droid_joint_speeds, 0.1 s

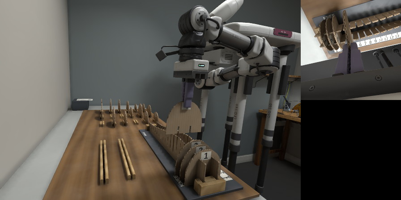R joints -93 103 80 89 76 100 4, 604 399 213, 0 -1 -100, -2 -100 1, 3. Torso joints 615. Base. Camera 842 786 286, -31 -94 -16, -95 30 5

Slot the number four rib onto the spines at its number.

[-0.08, -0.06, 0.03, -0.04, 0.05, -0.05, 0.09, 1.00, 0.000, 0.000, 0.000, 0.00]
